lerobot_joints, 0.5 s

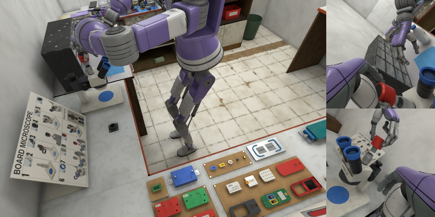R joints 60 79 -73 120 41 -16 31, 439 -222 972, 28 19 -94, 77 54 34, 53, tips 15 13 125, 24 80 126, 6 81 125, -10 40 66. L joints 108 29 -101 103 70 -34 7, 504 -61 1076, 32 -8 -94, -26 95 -17, 39, tips 16 -18 125, 24 -72 125, 6 -74 125, -10 -43 56. Torso joints 509. Base. Camera 317 830 1584, -13 -63 -77, -95 29 -8
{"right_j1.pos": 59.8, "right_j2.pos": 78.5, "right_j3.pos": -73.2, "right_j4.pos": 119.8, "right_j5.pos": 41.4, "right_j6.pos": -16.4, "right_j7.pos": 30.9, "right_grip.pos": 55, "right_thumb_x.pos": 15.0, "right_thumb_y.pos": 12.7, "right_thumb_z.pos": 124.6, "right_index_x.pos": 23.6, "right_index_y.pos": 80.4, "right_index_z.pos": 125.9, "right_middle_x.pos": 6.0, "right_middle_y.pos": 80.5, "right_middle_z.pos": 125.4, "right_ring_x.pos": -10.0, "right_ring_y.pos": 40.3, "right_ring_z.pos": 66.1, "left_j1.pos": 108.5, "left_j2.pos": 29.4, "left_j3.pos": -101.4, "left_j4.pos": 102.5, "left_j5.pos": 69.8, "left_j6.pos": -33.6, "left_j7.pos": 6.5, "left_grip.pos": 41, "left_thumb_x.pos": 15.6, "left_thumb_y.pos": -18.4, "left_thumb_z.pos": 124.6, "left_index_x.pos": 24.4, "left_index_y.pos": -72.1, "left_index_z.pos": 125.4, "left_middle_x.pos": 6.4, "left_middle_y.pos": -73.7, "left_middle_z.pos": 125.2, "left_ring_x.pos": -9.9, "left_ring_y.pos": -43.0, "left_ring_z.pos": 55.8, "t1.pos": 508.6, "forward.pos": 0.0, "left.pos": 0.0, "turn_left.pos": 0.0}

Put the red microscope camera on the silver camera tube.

{"right_j1.pos": 59.8, "right_j2.pos": 78.5, "right_j3.pos": -73.3, "right_j4.pos": 119.8, "right_j5.pos": 41.5, "right_j6.pos": -16.4, "right_j7.pos": 30.9, "right_grip.pos": 55, "right_thumb_x.pos": 14.9, "right_thumb_y.pos": 12.9, "right_thumb_z.pos": 124.7, "right_index_x.pos": 23.6, "right_index_y.pos": 81.0, "right_index_z.pos": 125.8, "right_middle_x.pos": 6.0, "right_middle_y.pos": 80.6, "right_middle_z.pos": 125.4, "right_ring_x.pos": -10.0, "right_ring_y.pos": 39.7, "right_ring_z.pos": 65.3, "left_j1.pos": 107.4, "left_j2.pos": 28.4, "left_j3.pos": -102.4, "left_j4.pos": 100.4, "left_j5.pos": 72.7, "left_j6.pos": -33.4, "left_j7.pos": 2.8, "left_grip.pos": 26, "left_thumb_x.pos": 17.2, "left_thumb_y.pos": -40.7, "left_thumb_z.pos": 119.5, "left_index_x.pos": 23.0, "left_index_y.pos": -61.3, "left_index_z.pos": 123.3, "left_middle_x.pos": 6.3, "left_middle_y.pos": -62.8, "left_middle_z.pos": 122.3, "left_ring_x.pos": -9.9, "left_ring_y.pos": -43.1, "left_ring_z.pos": 55.7, "t1.pos": 508.6, "forward.pos": 0.1, "left.pos": 0.0, "turn_left.pos": 0.0}
